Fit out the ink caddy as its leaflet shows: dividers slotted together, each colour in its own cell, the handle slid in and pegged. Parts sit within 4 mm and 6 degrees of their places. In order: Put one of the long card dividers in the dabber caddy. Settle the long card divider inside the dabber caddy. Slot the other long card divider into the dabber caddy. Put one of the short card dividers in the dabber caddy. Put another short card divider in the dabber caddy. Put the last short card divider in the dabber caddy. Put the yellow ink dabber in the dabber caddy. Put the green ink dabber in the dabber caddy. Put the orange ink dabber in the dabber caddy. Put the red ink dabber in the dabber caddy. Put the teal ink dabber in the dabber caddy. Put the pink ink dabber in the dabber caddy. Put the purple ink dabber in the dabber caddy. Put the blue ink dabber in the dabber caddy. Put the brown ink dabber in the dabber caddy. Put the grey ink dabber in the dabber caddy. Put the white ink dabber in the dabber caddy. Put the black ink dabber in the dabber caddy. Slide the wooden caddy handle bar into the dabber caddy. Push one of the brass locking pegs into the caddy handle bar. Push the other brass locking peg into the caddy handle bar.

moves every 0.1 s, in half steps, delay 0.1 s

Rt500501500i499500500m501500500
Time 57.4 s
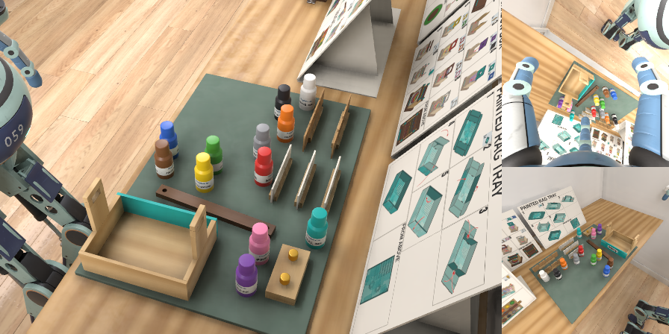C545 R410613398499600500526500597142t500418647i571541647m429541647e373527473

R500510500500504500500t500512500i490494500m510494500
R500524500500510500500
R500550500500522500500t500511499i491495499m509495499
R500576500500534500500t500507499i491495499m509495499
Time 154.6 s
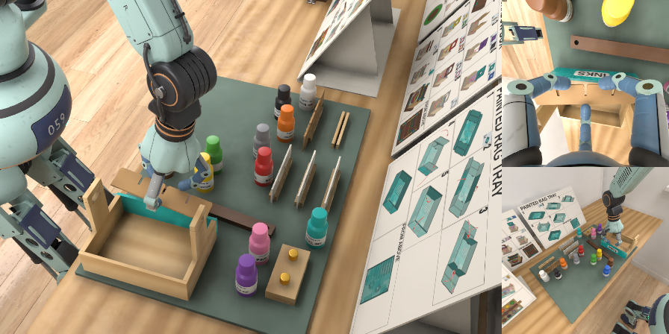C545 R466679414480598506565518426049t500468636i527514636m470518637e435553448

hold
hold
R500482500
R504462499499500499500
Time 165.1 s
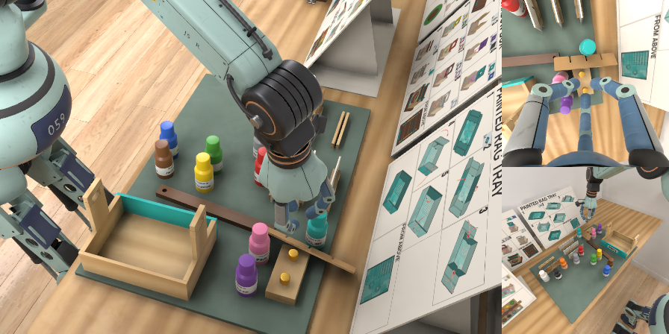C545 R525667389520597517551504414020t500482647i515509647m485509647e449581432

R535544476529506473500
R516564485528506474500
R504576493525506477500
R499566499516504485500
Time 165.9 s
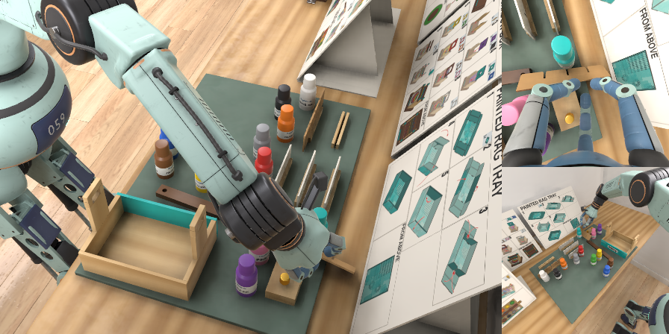C545 R530686386540584536549514414019t500482647i515509647m485509647e448601421

hold
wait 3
R505510506
R510518510500500497500
R512524510
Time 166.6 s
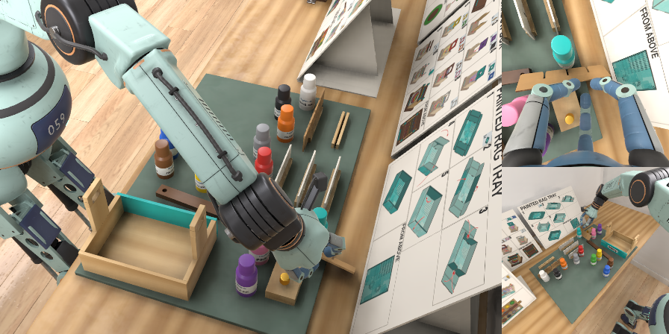C545 R531687387540584536549514414019t500482647i515509647m485509647e449602421

R512524510
R511520509
R510518507
R508518506
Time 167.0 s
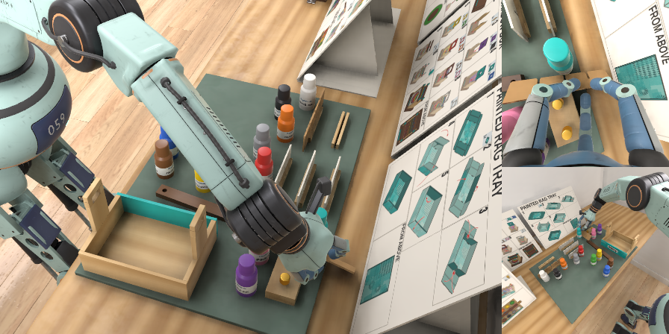C545 R533692389541584536549513414019t500482647i515509647m485509647e450606422

R507514507
R504508504
hold
hold
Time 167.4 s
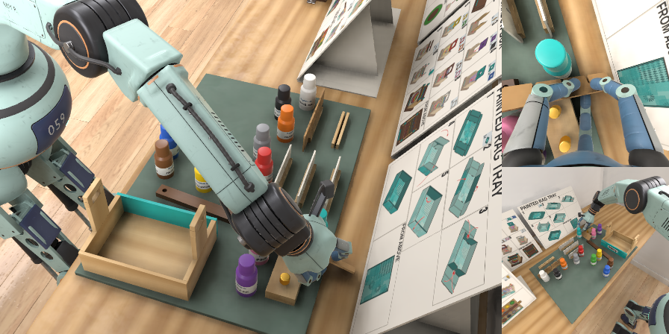C545 R534694390541584536549513414019t500482647i515509647m485509647e451608422

R500500500t500505500i495498500m504497500
hold
Rt500505500i495497500m504497500
Rt500505500i496497500m505497500
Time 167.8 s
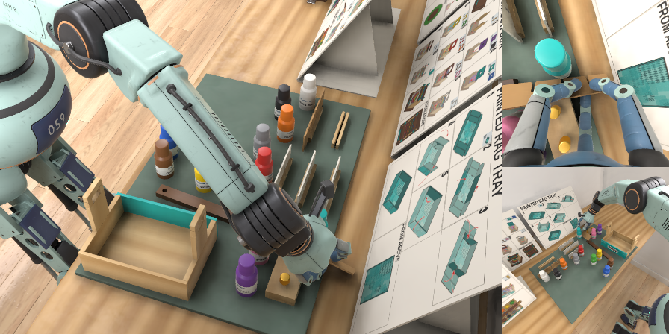C545 R534694390541584536549513414012t500486647i512507647m487507647e451608422

Rt500504499i495497498m505497498
Rt500504498
Rt500505498i495497498m505497497
hold
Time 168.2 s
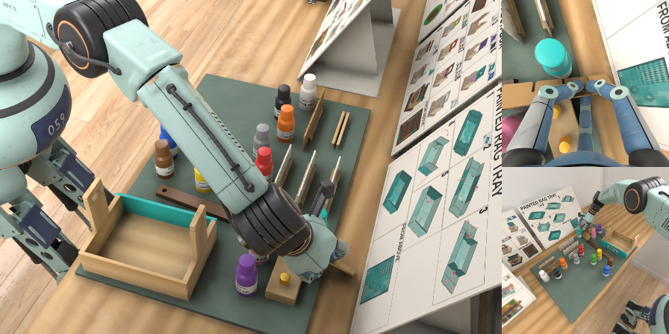C545 R534694390541584536549513414005t500488647i508504646m490506647e451608422

Rm505497498
Ri497499498
Rt500504498
hold
R499496499i498500499
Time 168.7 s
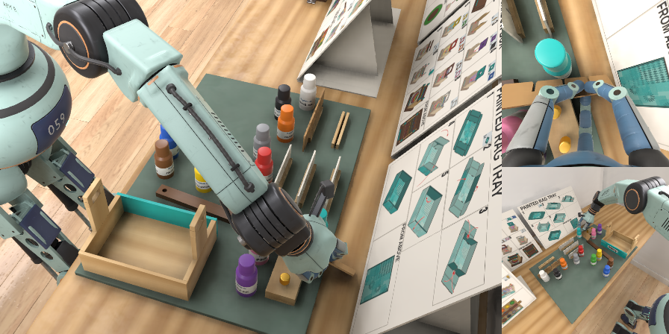C545 R534694390541584536549513414003t500489647i506503645m490506647e451608422

R500490497
R500486497i498499499
R500482497
R500476500
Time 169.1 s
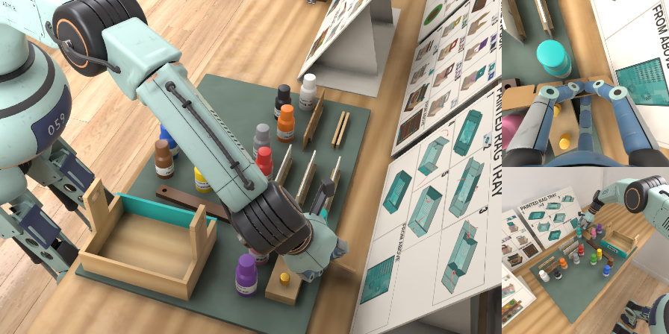C545 R534692389541584536549513414003t500490646i507503645m490506647e451606422

R500472500
R501470501
R501466501
R500456503
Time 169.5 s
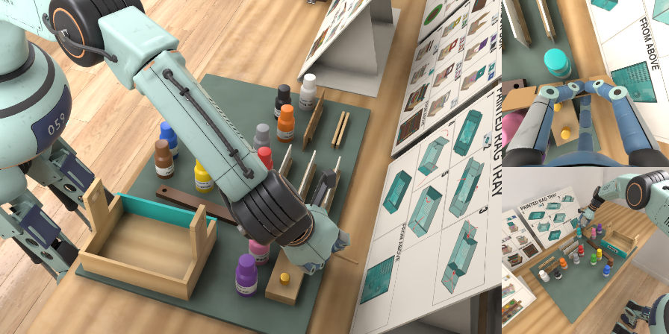C545 R534686389541584536549513414003t500490646i507503645m491506647e450601423

R501446504
R501440504
R501440504
R501448504
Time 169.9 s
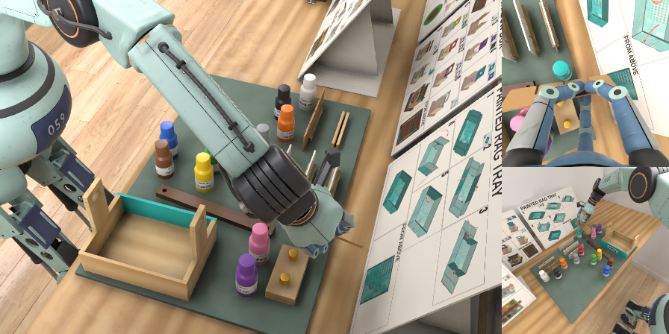C545 R535674390541584536549513414003t500490646i507503645m491506647e449593425

R500458503
R501478501
R500494500
hold
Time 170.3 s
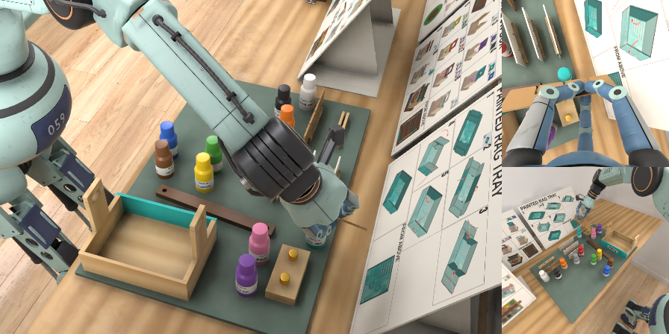C545 R535667391541584536549513414003t500490646i507503645m491506647e448591425

hold
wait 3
R497494503494494500500
R496488507486488500500
R487486518476476503500
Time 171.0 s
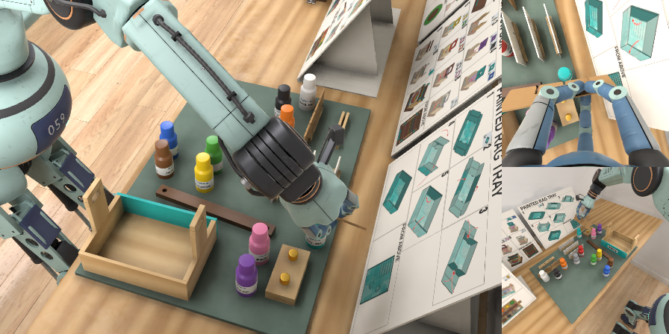C545 R534666391540585535551511415003t500490646i507503645m491506647e448588427

R478488529467466506500
R469492537464460506500
R465496541464458509500t500504498i496499498m506496497
R465498541466458510500i495499498m507496496
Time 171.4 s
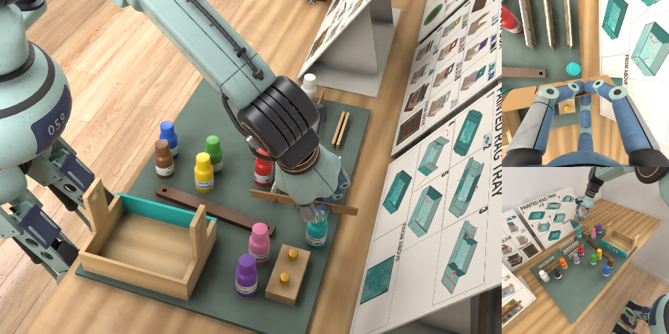C545 R530665396532592525569496428003t500490646i507502645m491506647e448578433

R466498543467456512500t500505498
R466498543468454516500
R466498543470456517500i495499497m506495496
R466500543473456517500t500504498i495499498
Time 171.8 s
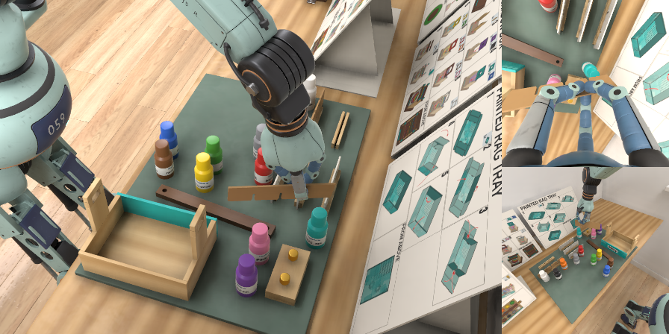C545 R521664406516598507591488461002t500491646i507503645m491506646e446564446

R465500544474454519500t500503498i496499498m505496497
R465500541477454522500
R465500541477454525500
R465500544478454526500t500504498i495499498m506496497
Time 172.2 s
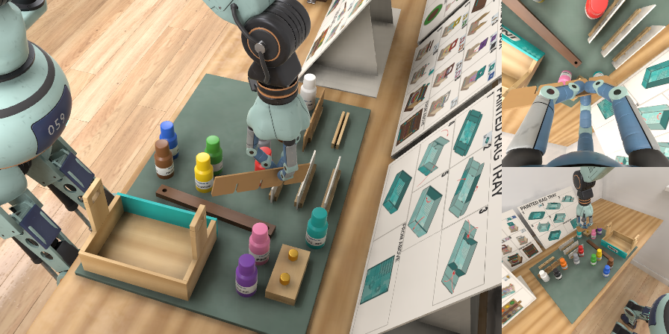C545 R512665414502600491600497496002t500491646i507502645m491506646e444557455

R465500544481456529500
R465502544482456531500i495499497
R466502543485456531500m507496496
R463502543486456532500i496499498m506496497
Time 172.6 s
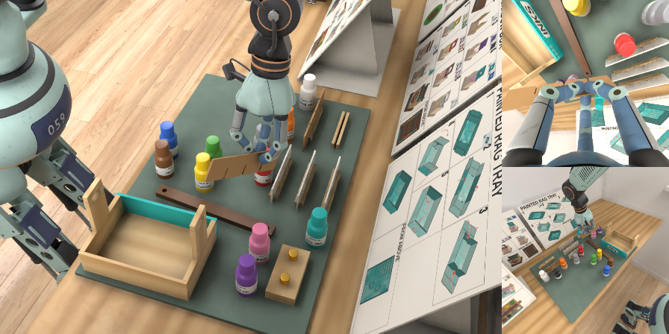C545 R504665423488596475594519529002t500491646i506502645m491506646e445555464

R465502541488458534500i497499499
R466502543489460535500t500503499m505497498
R463502543490460539500
R463502543492460541500
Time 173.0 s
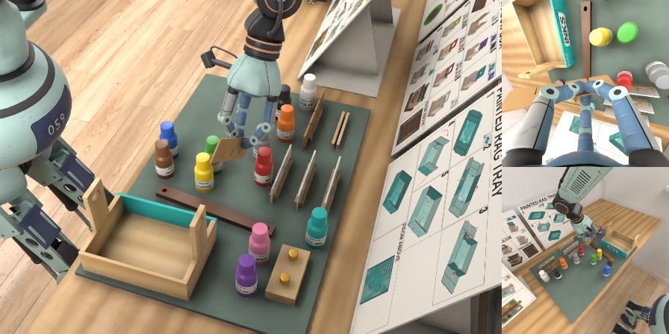C545 R496665432474588461572545553002t500491646i507502645m491506647e446555471

R465502541494462541500
R465502541496464542500t500502499i497500499m504497498
R463504543496466542500
R463504543497466544500
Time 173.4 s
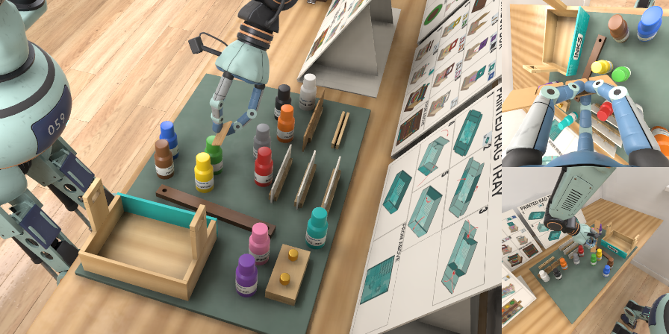C545 R488664441462576448537564567003t500491646i507503646m491506647e450557478

R463504543498468548500i498500499m503497498
R465502541498470548500t500501499i498501499
R465504541501472548500m502498498
R463504540503474550500
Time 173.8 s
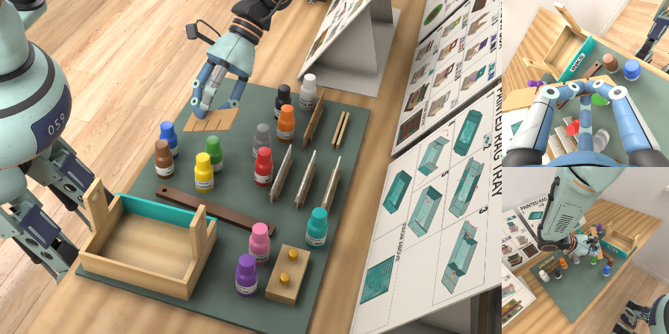C545 R480664450452560436496571571003t500490646i507503645m491506647e454562485

R466508537504478551500t500503499i497500499m504497498
R472516532504480551500m505496498
R479526525504480551500
R487534515504484548500i496499498m505496497
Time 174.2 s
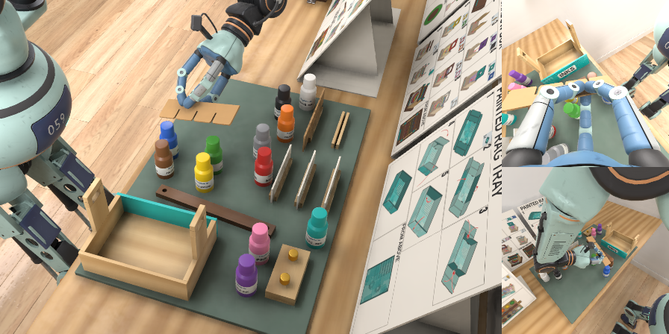C545 R473666457444542429458560569003t500491646i507503645m490506647e460571492

R493540507504488540500i497499499
R497540503503494524500m504497498
R500532500501498510500i497500499
R500518500
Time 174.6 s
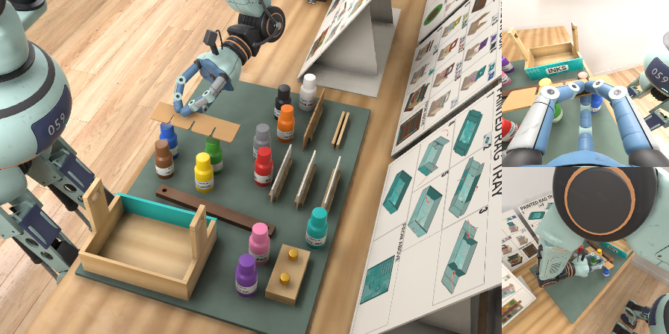C545 R472674459440530426440545566002t500491646i507502646m491506647e466582495

Rt500502499
Ri498500499
Rt500501499m503498498
hold
Ri498501499
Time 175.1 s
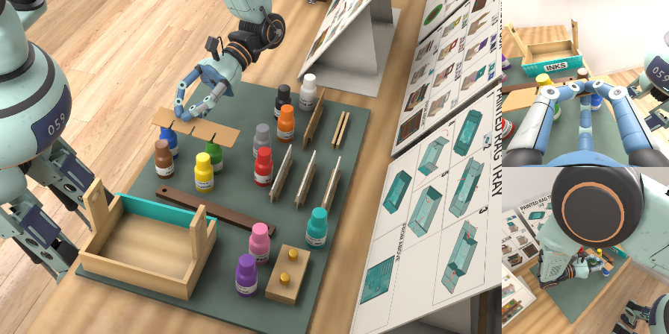C545 R471676459440530426440545566003t500491646i507503646m490506647e466583495

Rt500503499i497500499m504497498
Rm505497498
Ri496499498
hold
Rm504497498
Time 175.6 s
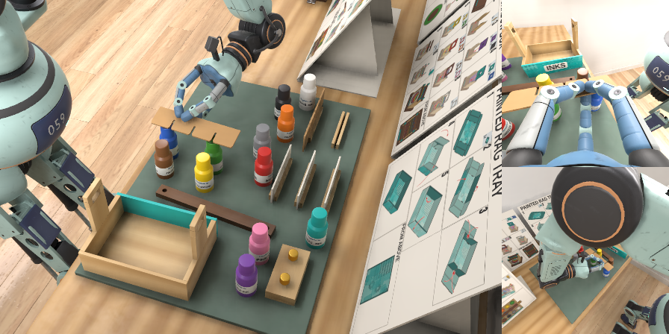C545 R471676459440530426440545566002t500491646i507503645m491506647e466582495

R500504497499502501500i497500499
R502510493496502504500
R503510494t500502499
R501508499497502500500m503497498
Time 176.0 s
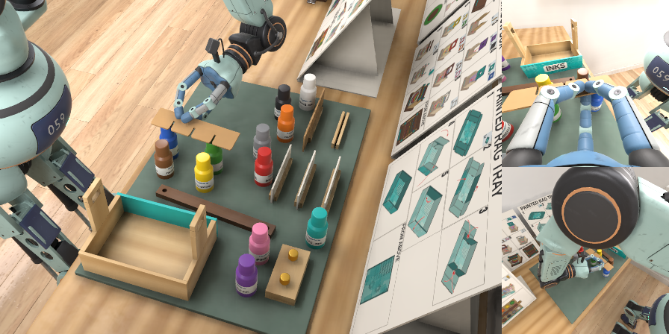C545 R472677458439527426440545566003t500491646i507503646m491506647e467585494

R500506500t500501499i498500499
R500506500
R500506500m503498498
R500506500t500503499i497500499m504497498
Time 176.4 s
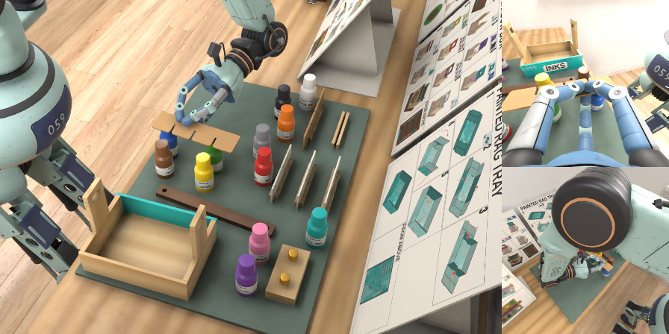C545 R472678458438527426441546566003t500490646i507503645m490506647e468587494

Ri496500498
Rm505497497
Ri497499499
Ri498500499
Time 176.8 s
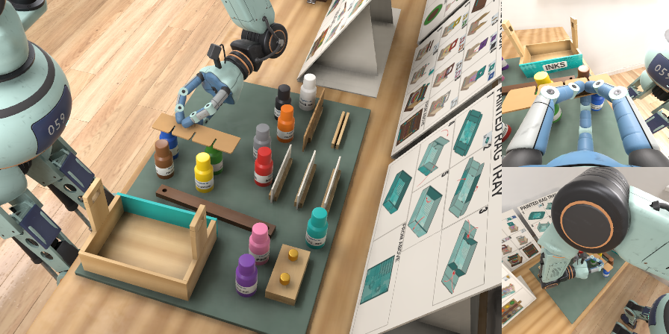C545 R472679458438527426441546566002t500491646i507503645m490506647e468587494

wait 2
Rt500501499i499500499m503497498
Rt500496500i503503500m499500499
Rt500491500i509506501m494503500
Rt500490501i510507502m492504500
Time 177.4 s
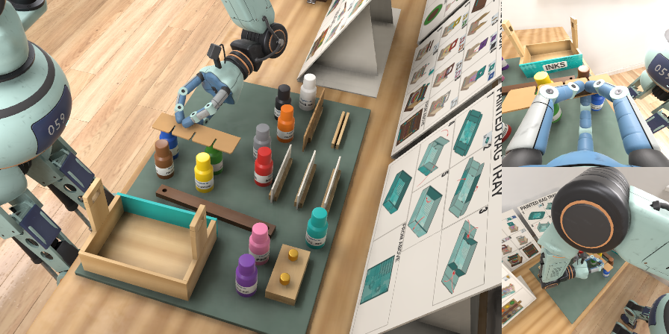C545 R472679458438527426441546566008t500487646i509505645m489507646e468587494

Rt500492501i509506502
hold
Ri502501500
hold
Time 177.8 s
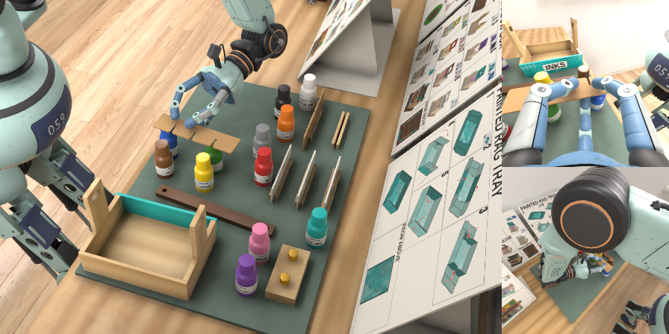C545 R472679458438527426441546566025t500480647i518510647m482510647e468587494

R503500503
R508500509
R512498516
R515496519
R514490517
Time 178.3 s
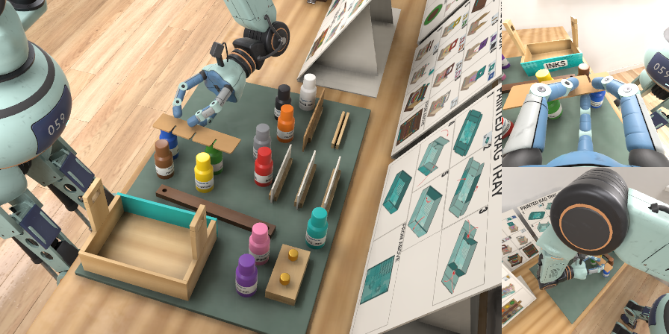C545 R474678460438527426441546566025t500480647i518510647m482510647e468588496

R509476513
R507466507
R504466504
R503476503
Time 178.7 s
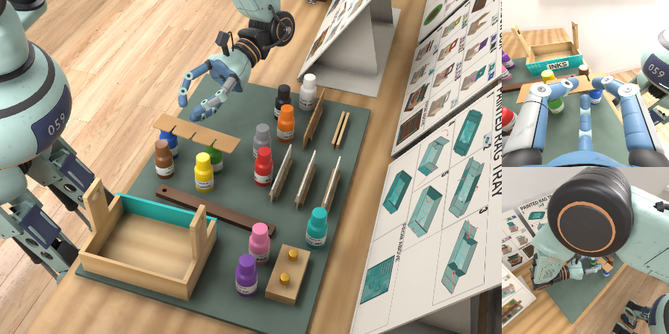C545 R476673463439527426441546566025t500480647i518510647m482510647e466584497

R501488501
hold
hold
hold
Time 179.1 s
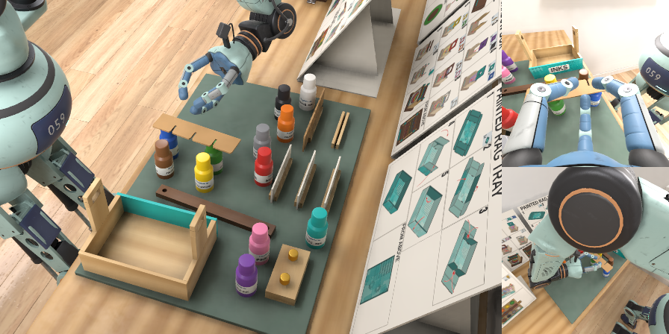C545 R476671463438527426441546566025t500480647i518510647m482510647e466583497

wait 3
R500494500500502494500
R500486500500504486500
R499476499502508473500
R500470497504514463500t500501500i499500500
